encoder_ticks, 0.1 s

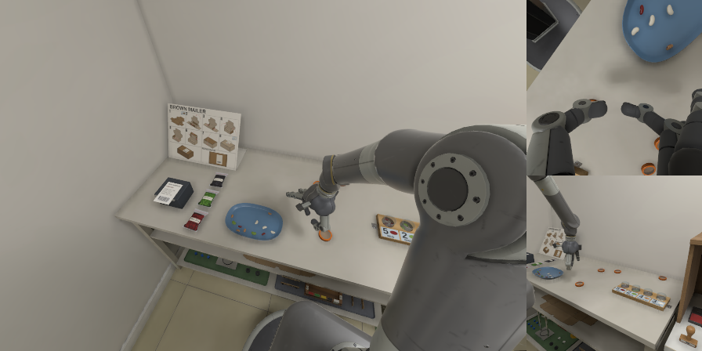R joints -27 17 0 122 -4 47 -45, 443 224 96, -3 10 -99, 60 80 6, 21, tips 0 -23 158, 30 124 157, 0 21 161, -30 123 159. Torso joints 695. Base. Camera 10 195 764, 60 33 -73, 48 -88 0
1744,2236,2049,3438,2007,2583,1532,21,0,-23,158,30,124,157,0,21,161,-30,123,159,695,0,0,2048

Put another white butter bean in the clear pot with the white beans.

1705,2247,2077,3421,2019,2592,1576,21,0,-23,158,30,124,157,0,21,161,-30,125,156,695,0,0,2048
